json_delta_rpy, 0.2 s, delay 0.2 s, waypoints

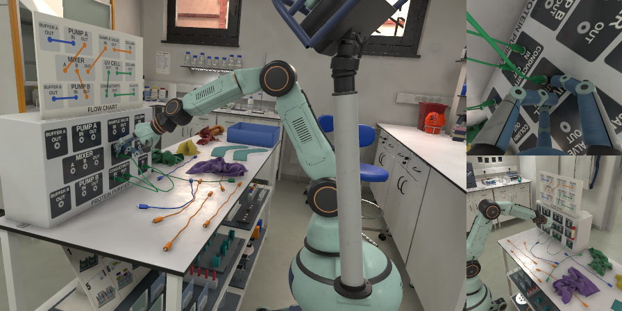R 670 31 166, 78 12 -62, 61 10 79, 22, tips 0 15 124, 18 10 147, -18 11 146. Base. Camera 10 928 455, 27 -93 -25, -95 -29 8

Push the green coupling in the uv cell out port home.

{"arm": {"position": {"x": -7.3, "y": -0.5, "z": 20.1}, "rotation": {"roll": 1.8, "pitch": -1.6, "yaw": -2.6}, "grip": 0.21, "thumb": {"thumb_x": 0.0, "thumb_y": -37.6, "thumb_z": 22.2}, "index": {"index_x": 2.5, "index_y": 1.2, "index_z": 0.0}, "middle": {"middle_x": -2.5, "middle_y": 1.7, "middle_z": 0.1}}, "base": {"forward": 0.3, "left": 0.0, "turn_left": 0.0}}
